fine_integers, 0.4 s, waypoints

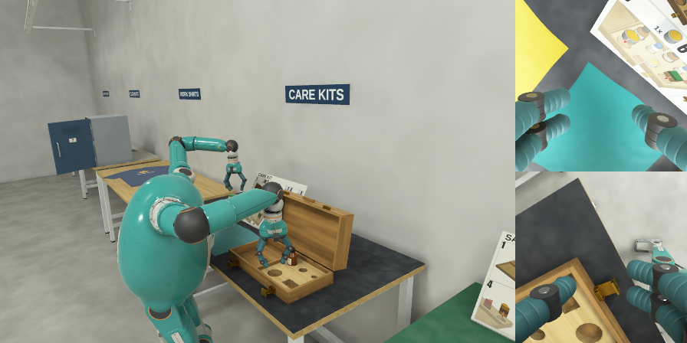R 353 -359 203, 0 0 -100, -100 -1 0, 39, tips 0 -29 145, 12 28 147, -12 28 147. L 288 466 219, 5 5 -100, 90 -43 2, 48, tips 0 33 146, 12 -32 147, -12 -32 147. Base. Camera 183 -1411 775, 12 96 -24, 99 -13 -4
35306,-35924,20283,22347,-22074,-40,3924,0,-2852,14512,1152,2782,14659,-1151,2782,14659,28829,46567,21860,-26407,-16724,-1027,4800,0,3309,14579,1151,-3189,14677,-1152,-3213,14682,0,0,0

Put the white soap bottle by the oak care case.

35326,-35919,20285,22342,-22067,-32,3982,0,-2883,14519,1152,2819,14667,-1152,2819,14666,30439,62901,19146,-25902,-17651,-457,4814,0,3257,14566,1152,-3199,14671,-1151,-3222,14676,1,-2,0
